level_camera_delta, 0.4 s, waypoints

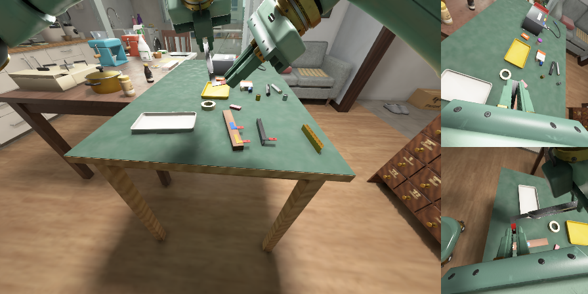R 24 91 319, -65 74 17, -16 -36 92, 9. L -37 49 448, 2 68 73, 98 -14 11, 12. Camera 278, 0 66 75, 100 0 0

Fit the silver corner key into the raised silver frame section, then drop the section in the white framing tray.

R499500503500500500491 L500500500500500500488
